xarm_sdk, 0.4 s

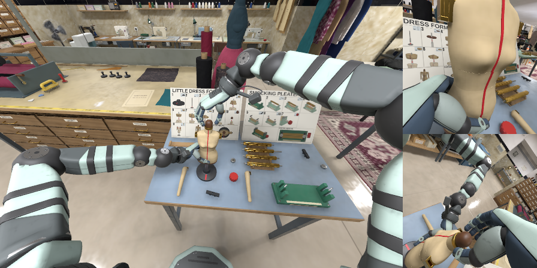R 490 7 329, 0 0 -100, -19 98 0, 34, tips 13 17 104, 18 63 105, 4 64 105, -11 64 102. L 488 3 141, -8 -84 -54, -100 10 -1, 52, tips 12 -10 104, 17 -75 107, 3 -74 106, -11 -73 102. Base. Head 5 44. Camera 136 8 619, 71 6 -70, 8 -100 0
right.set_servo_cartesian([489.9, 6.8, 329.5, 179.9, 0.0, -168.9])
right.set_gripper_position(354)
right.move_thumb(12.8, 17.1, 104.1)
right.move_index(17.7, 62.7, 105.0)
right.move_middle(3.5, 64.0, 104.7)
right.move_ring(-10.9, 64.1, 101.9)
left.set_servo_cartesian([488.5, 3.3, 141.0, -179.3, -57.6, -96.3])
left.set_gripper_position(548)
left.move_thumb(11.6, -9.9, 104.3)
left.move_index(17.2, -74.7, 107.1)
left.move_middle(3.3, -74.4, 105.5)
left.move_ring(-10.8, -73.4, 102.4)
base.move(0.0, 0.0, 0.0)
head.move(4.6, 44.3)

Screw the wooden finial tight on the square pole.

right.set_servo_cartesian([490.8, 6.8, 324.1, 179.8, 0.1, -168.9])
right.set_gripper_position(376)
right.move_thumb(13.0, 15.3, 104.1)
right.move_index(17.7, 62.7, 106.0)
right.move_middle(3.5, 63.4, 104.7)
right.move_ring(-10.9, 62.6, 101.9)
left.set_servo_cartesian([488.7, 3.1, 140.4, -179.4, -57.7, -96.2])
left.set_gripper_position(387)
left.move_thumb(13.7, -40.9, 97.3)
left.move_index(17.1, -65.0, 107.9)
left.move_middle(3.7, -59.1, 103.4)
left.move_ring(-10.6, -68.2, 102.0)
base.move(-0.1, -0.2, 0.0)
